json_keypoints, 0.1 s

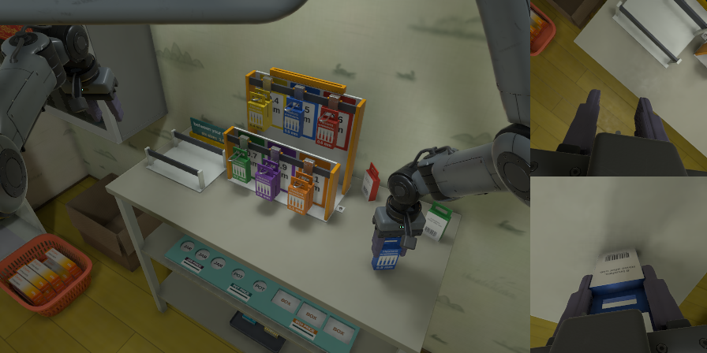R 184 -381 69, 0 0 -100, 6 -100 0, 51. L 366 271 322, 34 0 -94, 0 -100 0, 40. Base. Camera -356 -109 753, 76 2 -65, 2 -100 -1
{"right": {"points": [183.5, -381.3, 188.6, 181.6, -345.8, 68.6, 186.2, -416.5, 68.5]}, "left": {"points": [325.0, 270.8, 434.6, 366.0, 240.5, 321.9, 366.1, 300.6, 321.8]}, "base": [0.0, 0.0, 0.000]}

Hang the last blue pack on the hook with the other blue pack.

{"right": {"points": [186.6, -374.0, 205.6, 185.0, -340.1, 85.3, 189.5, -409.6, 85.8]}, "left": {"points": [325.0, 271.0, 434.7, 366.0, 240.8, 322.0, 366.1, 300.9, 321.9]}, "base": [0.1, 0.1, 0.000]}
